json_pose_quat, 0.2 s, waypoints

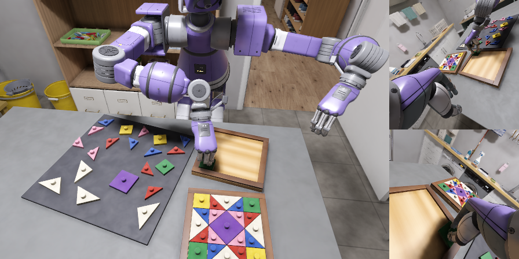R 529 74 42, 1 1 -100, 97 24 1, 3, tips 15 32 124, 16 57 126, 7 44 66, -10 42 59. L 446 404 151, 0 0 -100, -76 65 0, 25, tips 15 -27 124, 21 -67 125, 4 -67 125, -12 -67 122. Base. Camera 1040 86 638, -74 -8 -67, -11 99 1
{"right": {"position": [0.529, 0.074, 0.042], "rotation": [0.002, 0.615, 0.789, 0.007], "gripper": 0.003, "thumb": [0.015, 0.032, 0.124], "index": [0.016, 0.057, 0.126], "middle": [0.007, 0.044, 0.066], "ring": [-0.010, 0.042, 0.059]}, "left": {"position": [0.446, 0.404, 0.151], "rotation": [0.002, -0.418, 0.908, -0.001], "gripper": 0.025, "thumb": [0.015, -0.027, 0.124], "index": [0.021, -0.067, 0.125], "middle": [0.004, -0.067, 0.125], "ring": [-0.012, -0.067, 0.122]}, "base": [0.000, 0.000, 0.000]}

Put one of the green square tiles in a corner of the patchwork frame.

{"right": {"position": [0.529, 0.073, 0.041], "gripper": 0.000, "thumb": [0.014, 0.034, 0.124], "index": [0.016, 0.055, 0.125], "middle": [0.006, 0.044, 0.066]}, "left": {"middle": [0.004, -0.066, 0.125]}}
